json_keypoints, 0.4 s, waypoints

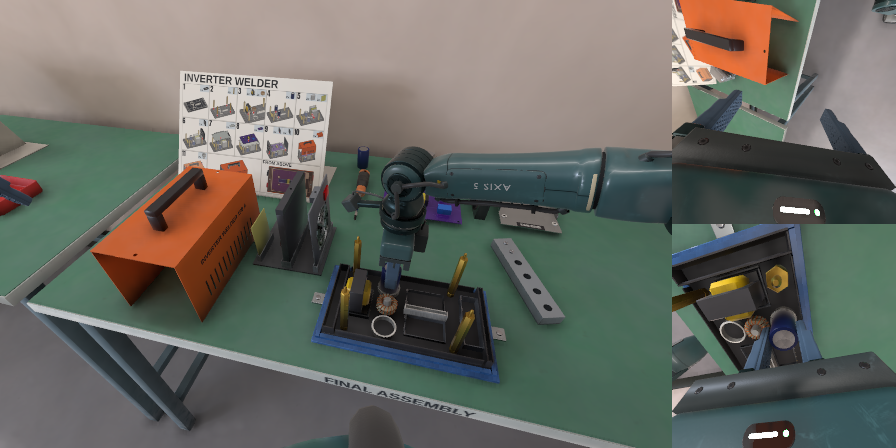R 495 -55 860, 0 -1 -100, 99 -14 0, 34. L 308 407 1068, 43 -1 -90, -89 17 -42, 110. Base. Head 6 41. Camera 113 9 1298, 76 8 -65, 10 -99 0
{"right": {"points": [495.0, -54.2, 980.2, 468.2, -51.2, 860.2, 521.2, -58.5, 860.1]}, "left": {"points": [256.5, 408.9, 1176.0, 250.1, 418.4, 1040.0, 365.7, 396.0, 1095.2]}, "base": [0.0, 0.0, 0.000], "head": [0.102, 0.709]}

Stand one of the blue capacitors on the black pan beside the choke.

{"right": {"points": [495.3, -54.3, 977.2, 463.3, -50.6, 857.3, 526.2, -59.2, 857.0]}, "left": {"points": [256.8, 409.0, 1176.0, 250.3, 418.4, 1040.0, 365.9, 396.1, 1095.1]}, "base": [-0.1, 0.0, 0.000]}
